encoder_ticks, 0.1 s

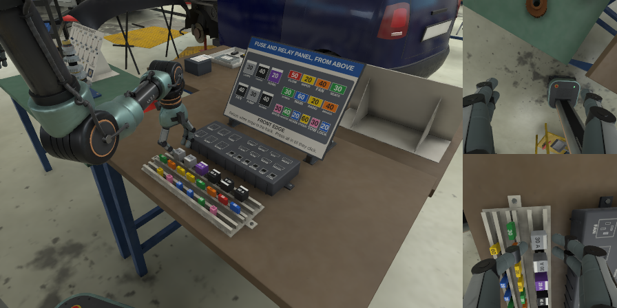R joints 3 2 92 1 -92 26, 446 -257 923, 5 -2 -100, 90 -43 6, 37, tips 0 -28 145, 12 27 146, -12 27 146. L joints 22 21 92 21 -114 91, 514 361 1083, 0 0 -100, 0 -100 0, 126, tips 0 75 145, 12 -74 147, -12 -74 147. Torso joints 931. Base. Camera -226 -625 1442, 78 23 -59, 29 -96 1
2078,2075,3095,2060,1006,2342,37,0,-28,145,12,27,146,-12,27,146,2304,2288,3092,2292,750,3080,126,0,75,145,12,-74,147,-12,-74,147,931,0,0,2048

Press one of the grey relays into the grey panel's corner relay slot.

2078,2074,3069,2059,1032,2341,38,0,-28,145,12,27,146,-12,27,146,2304,2288,3092,2292,750,3080,126,0,75,145,12,-74,147,-12,-74,147,931,0,0,2048
